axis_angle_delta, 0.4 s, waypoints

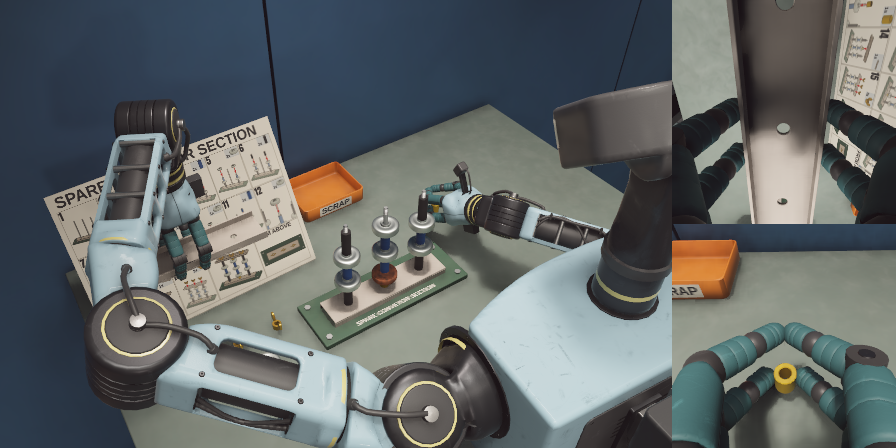R 623 -169 65, 89 8 -44, 8 -100 0, 0, tips 19 -6 130, 19 7 130, -19 16 131, -19 -14 131. L 495 364 276, 0 0 -100, 100 9 0, 50, tips 18 32 130, 19 -33 131, -19 -33 131, -19 32 131. Base. Camera -214 439 941, 67 -30 -68, -44 -90 -4

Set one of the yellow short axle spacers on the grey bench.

right position: 0.0 0.0 -3.2; rotation: 0.69 -0.38 0.62 0.4; gripper: 0.1; thumb: 0.0 0.2 -0.1; index: 0.0 -0.4 -0.2; middle: 0.0 -0.4 -0.2; ring: 0.0 0.5 -0.2
left position: -0.1 0.0 0.2; rotation: -0.15 -0.34 -0.93 0.6; gripper: 3.5; thumb: 0.0 -1.8 -0.4; index: 0.0 3.1 -1.0; middle: 0.0 3.1 -1.0; ring: 0.0 -2.9 -0.9
base: 0.0 0.0 0.0
